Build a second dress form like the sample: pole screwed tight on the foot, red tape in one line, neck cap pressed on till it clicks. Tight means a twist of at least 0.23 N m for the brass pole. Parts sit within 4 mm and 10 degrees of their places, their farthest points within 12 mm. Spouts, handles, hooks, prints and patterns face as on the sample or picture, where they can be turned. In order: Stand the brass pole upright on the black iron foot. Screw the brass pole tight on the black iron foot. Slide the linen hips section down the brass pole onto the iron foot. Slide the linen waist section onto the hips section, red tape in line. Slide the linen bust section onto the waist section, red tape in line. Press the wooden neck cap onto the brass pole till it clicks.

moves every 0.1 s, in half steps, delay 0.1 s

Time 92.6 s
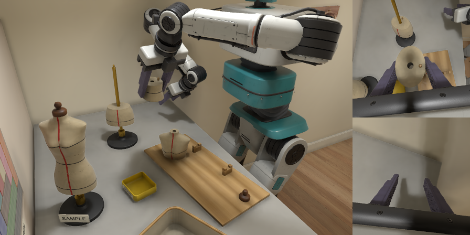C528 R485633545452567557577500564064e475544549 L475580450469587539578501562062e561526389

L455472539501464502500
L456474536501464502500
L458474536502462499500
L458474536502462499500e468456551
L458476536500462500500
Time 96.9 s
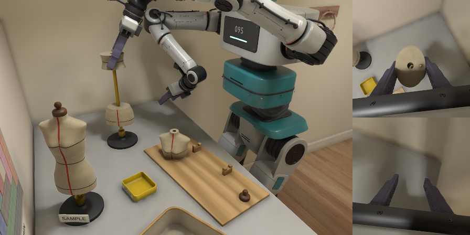C528 R485633545452567557577500564064e475543549 L439570485451587491482501598062e532510445

L507504497
L508504499
L507504502
L504504505
L503504507
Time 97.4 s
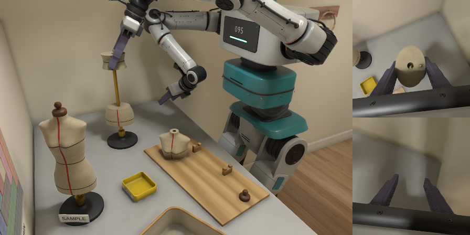C528 R485633545452567557577500564064e475543549 L440570485451587490482501598062e532509445

L501504508
L498506507
L496504506
L494504502
L493504498
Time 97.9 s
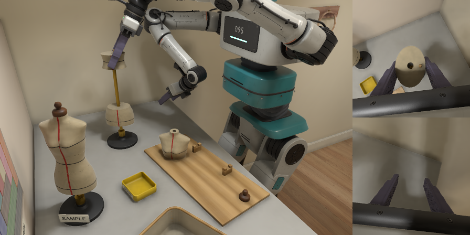C528 R486633545452567557577500564064e475543549 L439570486452587490482501598062e532510447

L494504496
L498504494
L502504495
L506504498
hold
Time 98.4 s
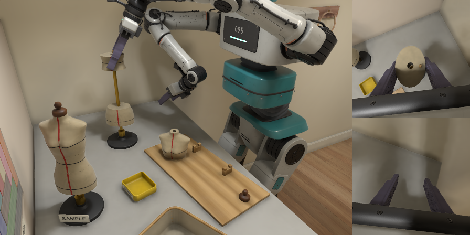C528 R485633545452567557577500564064e475543549 L439571485452587491482501598062e532510446

L502502499
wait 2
L502510499
L502522499
L502540499
L502554499
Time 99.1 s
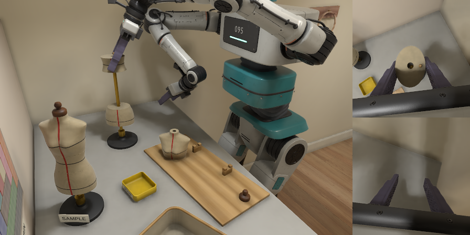C528 R485633545452567557577500564064e475543549 L439574485451587490482501598062e531512445

L502566499e492516501
L502574499
L502578499
L504578499
L504572499
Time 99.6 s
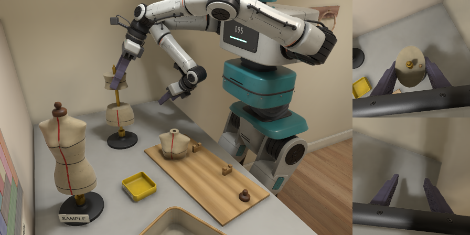C528 R485633545452567557577500564064e475543549 L439591485451587490482501598062e529516445

L504564499e487534499
L504552499e485538495
L504542499e488532496
L504530499
L504524499
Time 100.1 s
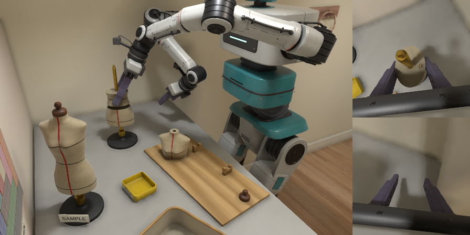C528 R485633545452567557577500564064e475543549 L439607485451587491482501598062e525525444

L504518499
L504516499
L503512497
L503508497
L504506499
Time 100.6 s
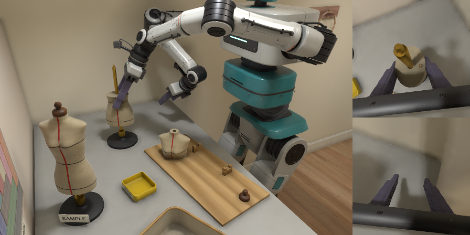C528 R486633545452567557577500564064e475543549 L439608485451586491482500598062e525526444

L504502499
hold
hold
L500500500500500500500
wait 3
L500500500500500500527
hold
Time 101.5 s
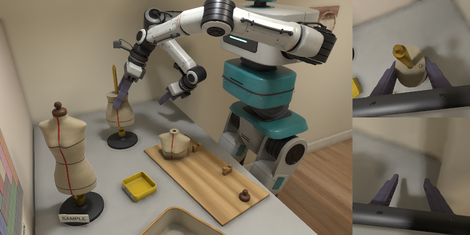C528 R485633545452567557577500564064e475543549 L439608485451587491482500598062e525525444

hold
hold
hold
hold
L503498501
L511492500499500498500
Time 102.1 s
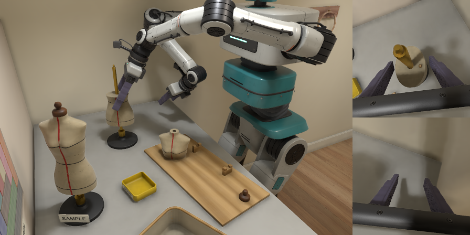C528 R485633545452567557577500564064e475543549 L439608485451587491482500598089e525525444

L520482501499498498500
L532468505
L542456507
L551450504499504498500
L561454496499508498507
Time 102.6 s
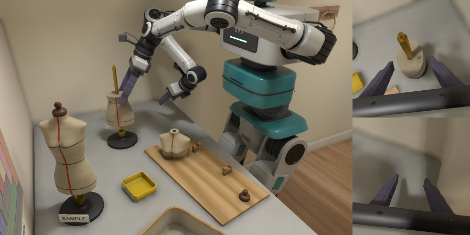C528 R485633545452567557577500564064e475543549 L447600486451587490482501598089e530516440

L570466486501514497500
L573482474502520495500
L576502458502526495500
L576520447500530496500
L574534443500530494500
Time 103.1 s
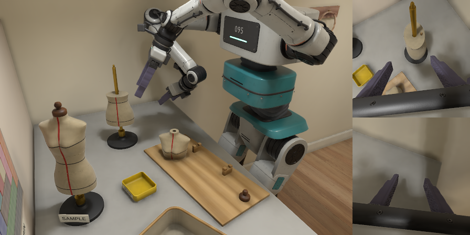C528 R485633545452567557577500564064e475543549 L467595479452588500500500600096e541508420

L572542442500528494500e546510420
L567550442500526494500e546516426
L564554445500526496500e546524431
L561562448499528496500
L555564453499526496500
